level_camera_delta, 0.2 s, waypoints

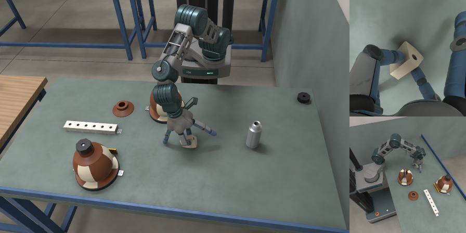R -18 894 681, 26 96 -2, -7 0 -100, 24, tips 0 -22 156, 106 0 152, 0 22 156, -106 0 152. Base. Camera 1785, -6 74 67, 100 9 0

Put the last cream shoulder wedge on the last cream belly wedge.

R505496500501500513485t500507497i497500501m500488495r500500499 B500500500
